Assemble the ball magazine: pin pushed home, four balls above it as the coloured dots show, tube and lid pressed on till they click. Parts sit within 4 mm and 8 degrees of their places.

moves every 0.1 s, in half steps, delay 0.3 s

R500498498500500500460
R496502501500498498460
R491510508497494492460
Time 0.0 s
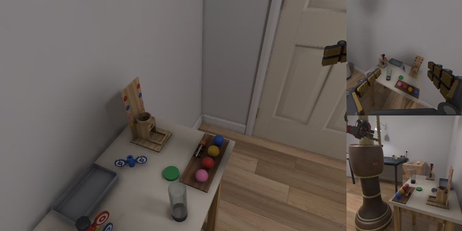C541 R571565338405526518510473596132e631446302

R481522519496488487500
R471536531493482481460
R460550541492478477460
R454560550493476473460
R448568555495474472460
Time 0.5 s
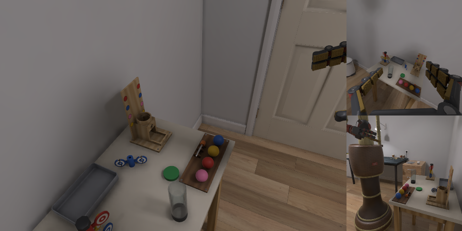C541 R569569341406532511503475597120e629446304

R447570557495474470460
R445572558497474470460
R445572560501474471460
R445574560503474471460
R447574559503474471464
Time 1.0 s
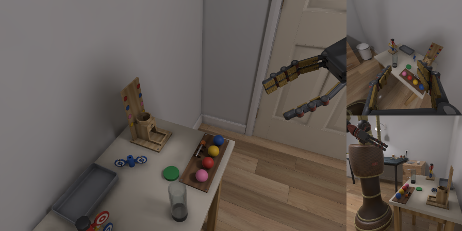C541 R556586355416553488476484596074e618453319

R447574559505474471500
R447576557506474473500
R447574557508474474500
R449574557510474474500
R450574555512472474500
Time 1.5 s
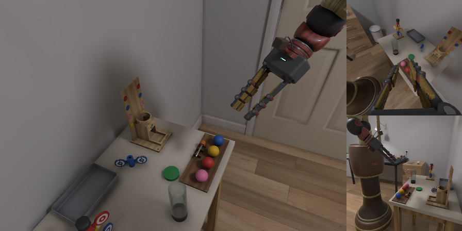C541 R543606371437572470450492586029e601466335

R452574553512472476500
R454572550514472475500
R456572550515472477500
R459570545516472477500
R464568540517472479500
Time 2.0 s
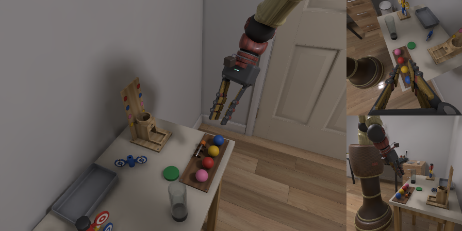C541 R530626386463585463429500571025e583485346

R471556531517474481500
R481546521514478486500
R490532512511484490500
R499522504507490495500
R502510500
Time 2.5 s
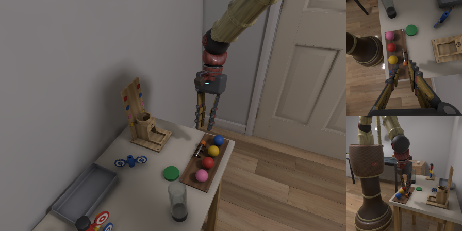C541 R520643397489594468415508552025e568506349

R504502497502498500500
hold
hold
hold
hold
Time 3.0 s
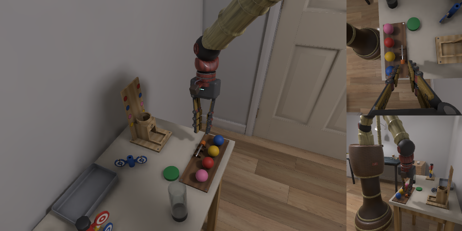C541 R519647398495596472412509547025e564511349

hold
R504494497
hold
R504494497
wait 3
R505518495
R507540493
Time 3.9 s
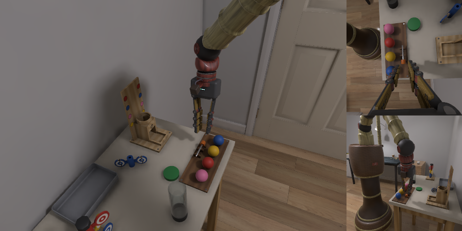C541 R519647398495596472412509547025e564511349

R508554489
R505546491
R503532493502500500500
R503518493
R502506498
hold
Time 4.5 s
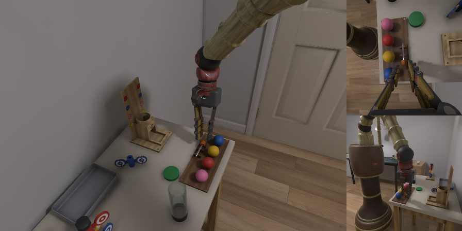C541 R520656396495596471412509546025e563517350

hold
hold
R502496498500500500475
hold
hold
hold
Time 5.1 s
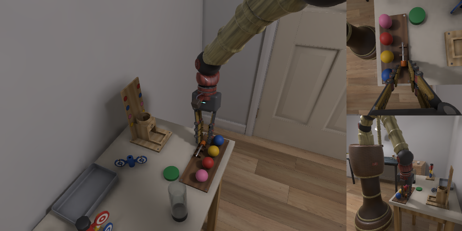C541 R520660396495596472412509546025e563519350

hold
hold
hold
hold
R502486498
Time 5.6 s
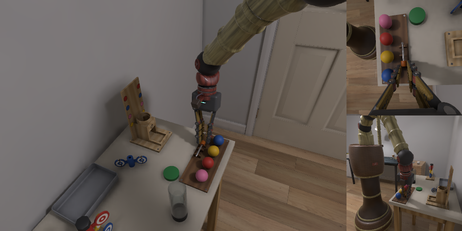C541 R520659396495596472412509546017e563519350

R502470498500502500500
R500460498500508500500
R495464497500518502500
R493476495500528502500
R489480496500536502500
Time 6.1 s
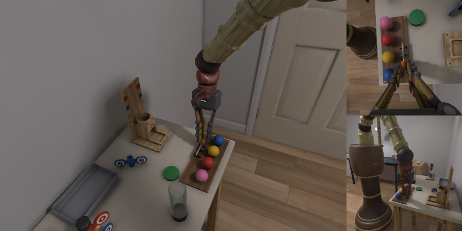C541 R520656396495596472412509547016e563517349

R485482494500538502500
R483484495500538502500
R483486493502538502500
R483488493502538502500
R483488493502538502500
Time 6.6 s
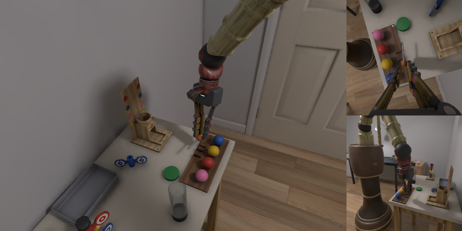C541 R517651395486596475428508569016e564510348

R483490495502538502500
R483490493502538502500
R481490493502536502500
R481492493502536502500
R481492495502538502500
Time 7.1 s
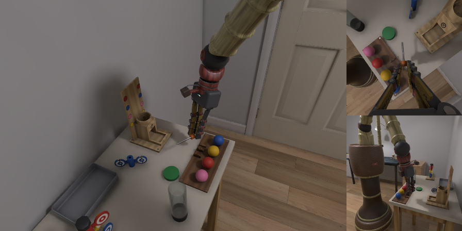C541 R512649394479596483455505589016e564504346

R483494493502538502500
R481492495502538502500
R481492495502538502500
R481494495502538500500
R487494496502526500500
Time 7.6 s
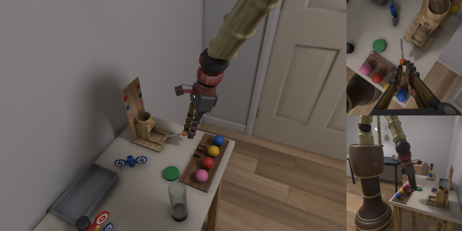C541 R507648393474596493486503599000e562500342

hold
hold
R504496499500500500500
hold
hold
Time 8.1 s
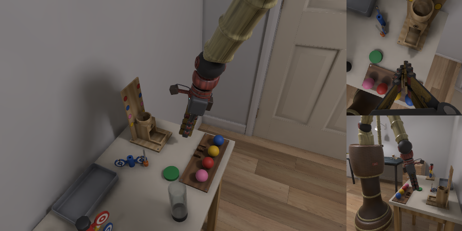C541 R503648392473596501508502600000e559497339

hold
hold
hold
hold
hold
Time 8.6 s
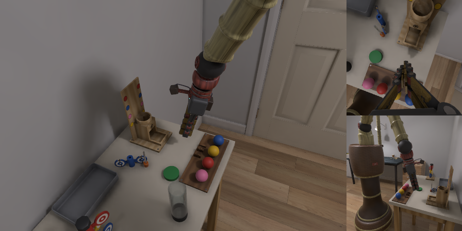C541 R504648392473596501508502600000e559497339

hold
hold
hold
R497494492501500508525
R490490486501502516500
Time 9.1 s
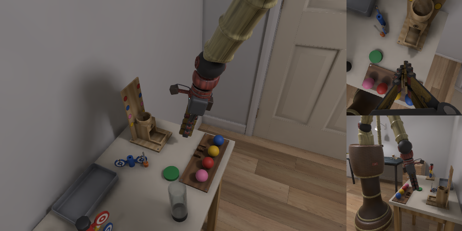C541 R504648392473596501508502600000e559497339

R480486475502502524500
R470480466503502530500
R460480456504504536500
R453478451505504540500
R447480448505504542500
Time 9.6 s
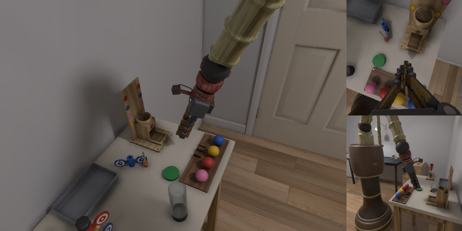C541 R500646389462593502509502600001e561496338

R443482451507504543500
R442488453507504543500
R444494458505502542500
R453500471504502534500
R463506482504502526500
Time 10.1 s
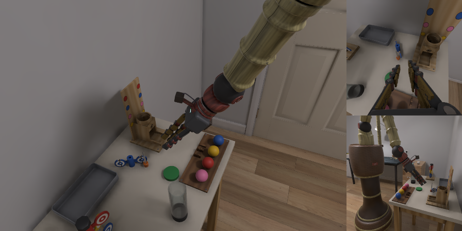C541 R487642377434575508512500599025e566501327

R474508492503502516500
R485508494502500510500
R493502497
R500498498
hold
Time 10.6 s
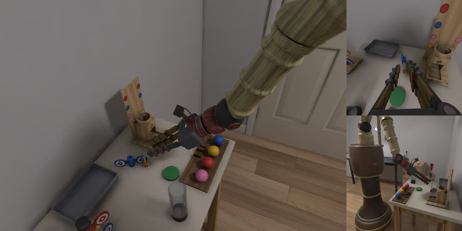C541 R477644372420558511514500599025e566512322

hold
hold
R488510502
R476522502498502500500
R470530503
R474524504
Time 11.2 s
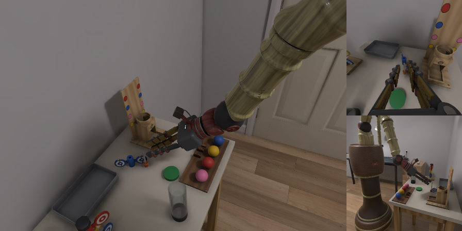C541 R476645372419557511514500599025e566514322

R482516503
R492510499
hold
hold
R502496500
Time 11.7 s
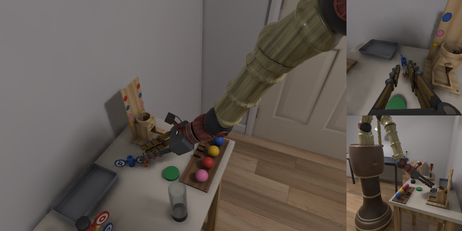C541 R469651373419558511514501599025e562522323

hold
hold
hold
R502496498500500500475
hold
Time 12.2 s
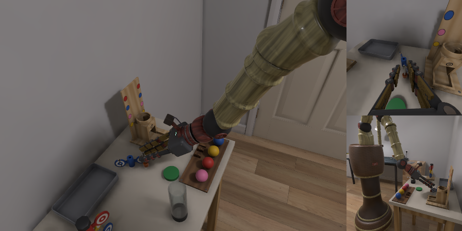C541 R469652373419557511514501599025e561523323

hold
hold
hold
R504496499
hold
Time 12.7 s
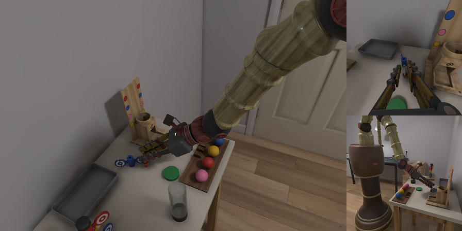C541 R469652373419558511514501599016e561523323

hold
hold
hold
R502492498
R503478491
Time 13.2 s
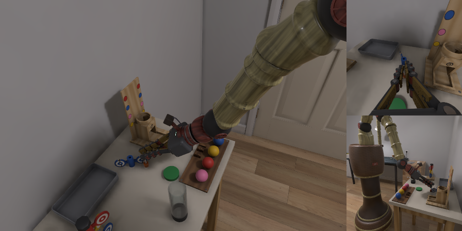C541 R469652373419558511514501599005e561523323

R506462485500498500500
R510458486499492494500
R514464490498484486500
R520476501498478478500
R524486510500472476500
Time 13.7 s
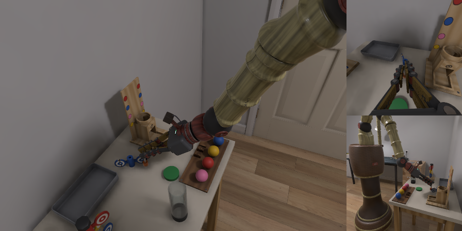C541 R469648371419558511514500599004e561519322

R531496517500468474500
R534500521500468476500
R536504520502468475500
R536506520506470473500
R534508521508470472500
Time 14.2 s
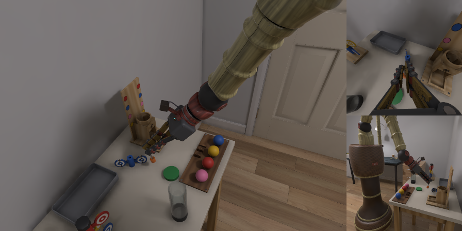C541 R474644372431572494492500600004e561509327

R532508521509472470500
R532510521509474470500
R530510521513476469500
R530510519515478469500
R525510518515478469500
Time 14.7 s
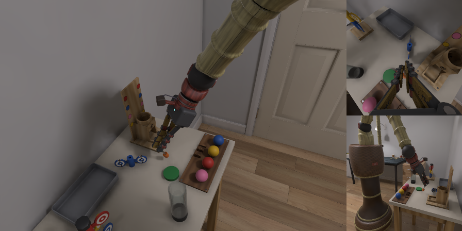C541 R482647377452586483467500594004e558507335

R525508518517480469500
R523510518519480468500
R523508516519480470500
R523510515519480470500
R521510517521482470500
